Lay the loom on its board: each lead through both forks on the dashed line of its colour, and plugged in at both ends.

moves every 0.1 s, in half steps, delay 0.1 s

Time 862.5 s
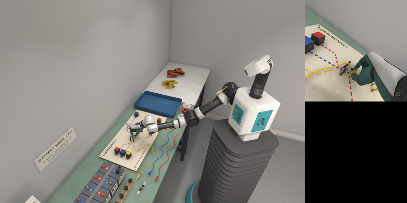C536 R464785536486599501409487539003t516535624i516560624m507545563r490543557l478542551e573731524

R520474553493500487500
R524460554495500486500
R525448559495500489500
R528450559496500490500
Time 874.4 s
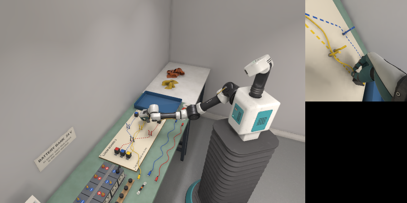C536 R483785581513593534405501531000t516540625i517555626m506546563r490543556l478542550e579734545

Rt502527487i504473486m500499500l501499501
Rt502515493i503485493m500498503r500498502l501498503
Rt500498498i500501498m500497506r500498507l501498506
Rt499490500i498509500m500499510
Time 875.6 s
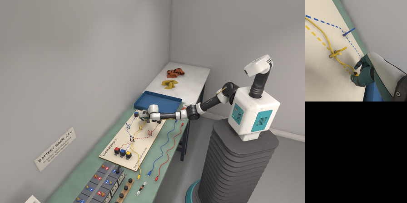C536 R483784581512593534405501531010t515529624i515565625m507543574r490541566l479540559e579734544

R503446494499502501500
R503430489496504504500
R508434479487506507500
R511450462480508511500
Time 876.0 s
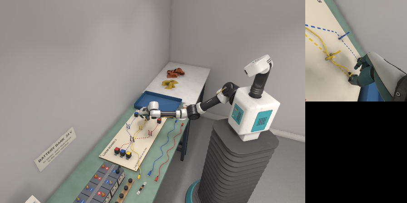C536 R483774579510595530406500533010t515530624i515565625m507543574r490541566l479540559e580735547

R514472451473512515500
R513486444471514516500
R513492444468514516500
R513492444468514516500
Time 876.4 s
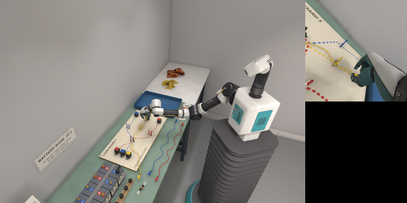C536 R485771568502599511409497541010t515530624i515565625m507543574r490541566l479540559e585738548

R513494444468514516500
R513494444468514516500
R513496444468514516500
R513496444468514516500
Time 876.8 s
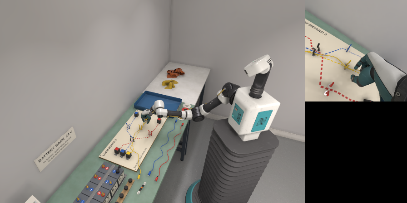C536 R487770555490599488414497551010t515530624i515565625m507543574r490541566l479540559e591742548

R514498442468514516500
R514496442470514518500
R513498447471514516500
R511498454474512513500
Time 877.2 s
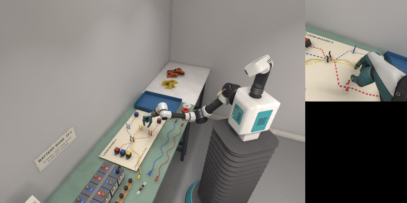C536 R488770545479594473419499559010t515530624i515565625m507543574r490541566l479540559e597746546

R509498466481508509500
R505498482490504507500
hold
hold
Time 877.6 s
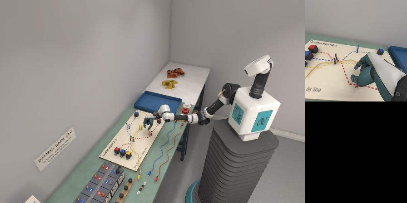C536 R489770541473590465421500562010t515530624i515565625m507543574r490541566l479540559e600748545

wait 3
R503496500
R504496502
hold
hold
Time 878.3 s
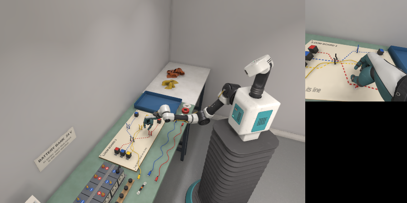C536 R489770541473590465421500562010t515530624i515565625m507543574r490541566l479540559e600748545

hold
B500500502
B501501511
B502503526
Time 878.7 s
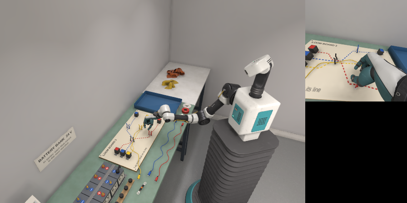C536 R488770539473590465421500561010t515530624i515565625m507543574r490541566l479540559e599748545

B503505542
B504506555
B505507565
B506507571
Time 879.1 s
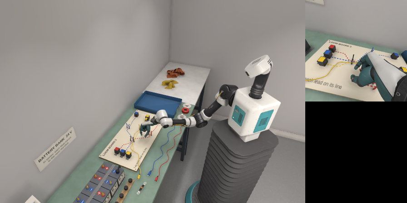C536 R481770512479590461412500548010t515530624i515565625m507543574r490541566l479540559e590748534

B506508572
B506508571
B505507566
B504506558
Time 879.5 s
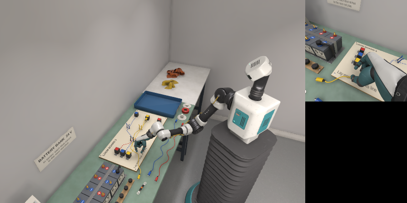C536 R477770472487590458404500529010t515530624i515565625m507543574r490541566l479540559e579748517

R503496501500500500500 B503505547
B503504534
B502502517
hold
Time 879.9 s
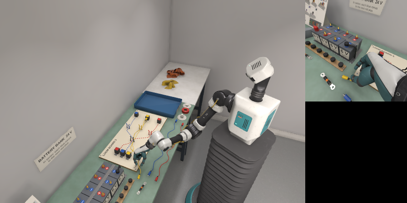C536 R478770453492590457402500519010t515530624i515565625m507543574r490541566l479540559e575748508

R502496501
hold
hold
hold
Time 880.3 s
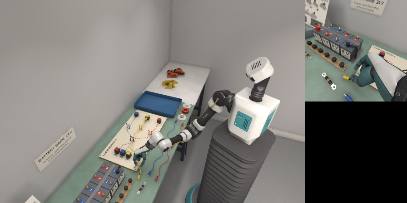C536 R478770453492590457402500519010t515530624i515565625m507543574r490541566l479540559e575748508

R503500497
R502520491
R499544484
R499566475
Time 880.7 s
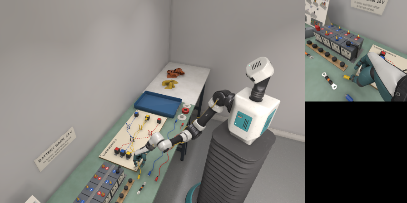C536 R478775452492590457402500519010t515530624i515565625m507543574r490541566l479540559e576748506

R498576471
R499572475
R501558483
R502540493
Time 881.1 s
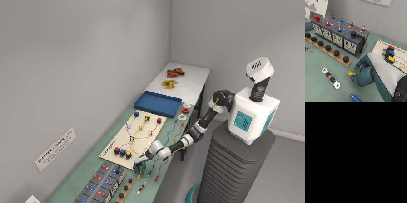C536 R478790447492590457402500519010t515530624i515565625m507543574r490541566l479540559e578749500

R503528497
R502514499
hold
hold
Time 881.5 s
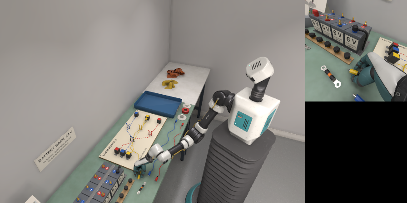C536 R478793447492590457402500519010t515530624i515565625m507543574r490541566l479540559e578749499

hold
R502496501t500504500i500495500
hold
R502494501t500504500i501495500
Rt500504500i501495500
Rt501503499i501496499
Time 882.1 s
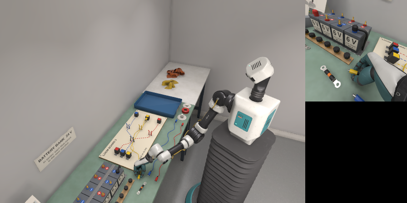C536 R478793447492590457402500519004t515533624i516560626m507543574r490541566l479540559e578749499

Rt501509497i501490496m500500498r500500498l500500498
Rt502515495i503485494m500500497r500500497
Rt502517494i503485494m500500497l501500497
Rt502517494i502485494m500500497r500500497
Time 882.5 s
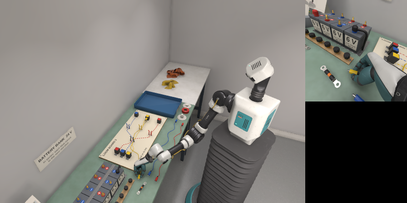C536 R478793447492590457402500519002t515534624i517558625m507543572r490541564l479540558e578749499

Rm500500497r500500497l501501498
Rm500500497l500500498
Rm500500497r500500497l500500498
hold
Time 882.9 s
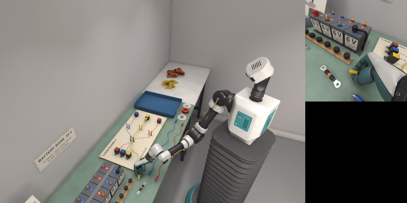C536 R478793447492590457402500519002t515534624i516558625m507544568r490540560l479540554e578749499

Rm500500497r500501497l500501498
R502488499
R502472499m500500497r500501498l500501498
R502456499
R504448499
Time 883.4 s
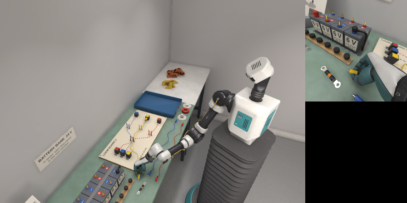C536 R477790447492590457402500519002t515534624i516558625m507544564r490541557l478541552e578749500

R504448499m500501499r500501499l500501499
R502452499
R502464499
hold
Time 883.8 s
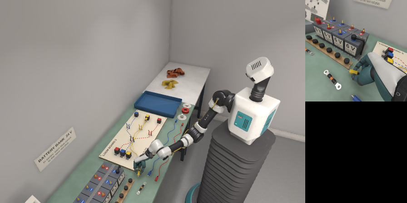C536 R478781447492590457402500519002t515534624i516558625m507545563r490542556l478542551e577749501

hold
hold
R504494520500504500500
R505494544500506500500
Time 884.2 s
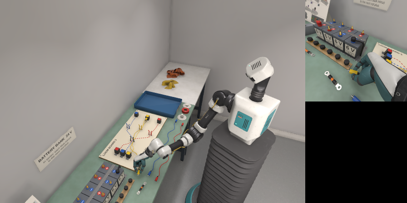C536 R478780449491590457402500520002t515534624i516558625m507545563r490542556l478542551e577749501

R507494573500510500500
R510494591500514500500
R510492599500516500500
R510492599502514501500
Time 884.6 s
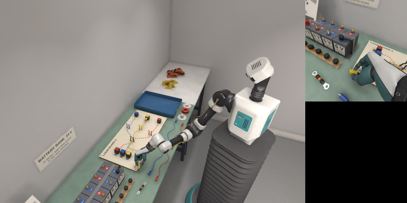C536 R479779464488590458404500528002t515534624i516558625m507545563r490542556l478542551e578749517

R508492598500514500500t504517495r499501499
R505492596500514500500
R492492594498514501500
R478494588498514501500
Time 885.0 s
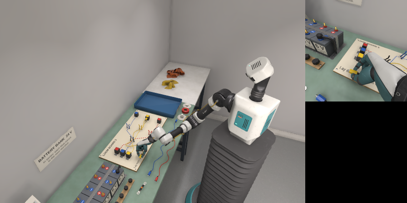C536 R478778485483590459407500537003t516534624i516558625m507545563r490543556l478542551e579744536

R456496577496512501500
R442498565495510504500
R434498552493508504500
R438502543493508504500
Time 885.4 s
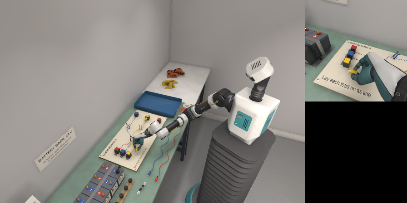C536 R468778497480588457410500543003t516534624i516558625m507545563r490543556l478542551e573737544

R456514527
R474526512499504502500t501517494i502486495
R491530498
R498524492
